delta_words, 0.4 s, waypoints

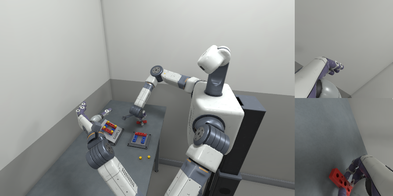R -36 767 995, 37 93 7, -18 0 98, 9, tips 18 30 106, 18 63 108, 7 44 69, -10 40 61, -21 40 55. L -218 359 568, 19 -13 97, 98 14 -17, 96, tips 15 12 123, 21 -106 124, 4 -106 125, -13 -107 122, -28 -104 102. Camera 784, 0 48 88, 100 0 0

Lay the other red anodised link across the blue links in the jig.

R up 40 near 60 cw 8 close 4t500501499i500496498m500500496r500501497l500501497 L up 1
